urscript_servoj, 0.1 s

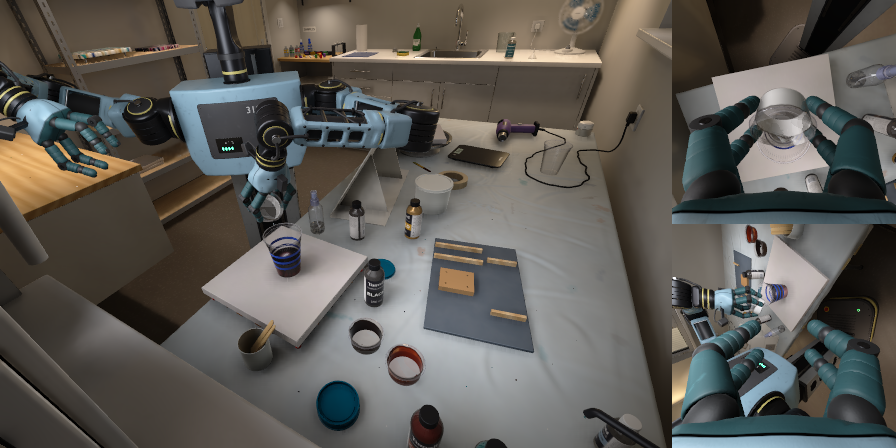R joints 64 115 -37 128 -25 81 -57, 297 -259 375, 12 69 -71, -12 -70 -70, 48, tips 18 -32 131, 19 32 131, -19 32 131, -19 -32 131. L joints 86 39 -77 121 112 -89 31, 306 44 220, -30 -23 -93, -61 79 0, 45, tips 19 30 131, 19 -32 131, -19 -33 131, -19 32 131. Torso joints 637. Base. Camera 961 136 602, -82 8 -57, 14 99 -6
servoj([1.1179, 2.0098, -0.6510, 2.2262, -0.4416, 1.4105, -0.9988]) # right
rq_move(146) # right
set_thumb([0.018, -0.032, 0.131]) # right
set_index([0.019, 0.032, 0.131]) # right
set_middle([-0.019, 0.032, 0.131]) # right
set_ring([-0.019, -0.032, 0.131]) # right
servoj([1.5047, 0.6805, -1.3415, 2.1101, 1.9586, -1.5620, 0.5401]) # left
rq_move(152) # left
set_thumb([0.019, 0.030, 0.131]) # left
set_index([0.019, -0.032, 0.131]) # left
set_middle([-0.019, -0.033, 0.131]) # left
set_ring([-0.019, 0.032, 0.131]) # left
set_torso([0.637])
set_base([0.000, 0.000, 0.0000])

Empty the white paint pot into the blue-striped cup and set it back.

servoj([1.1184, 2.0104, -0.6517, 2.2262, -0.4414, 1.4104, -0.9997]) # right
set_ring([-0.019, -0.033, 0.131]) # right
servoj([1.5954, 0.5999, -1.3869, 2.1813, 1.8380, -1.6061, 0.6865]) # left
rq_move(185) # left
set_thumb([0.019, 0.023, 0.130]) # left
set_index([0.019, -0.021, 0.129]) # left
set_middle([-0.019, -0.023, 0.130]) # left
set_ring([-0.019, 0.022, 0.130]) # left
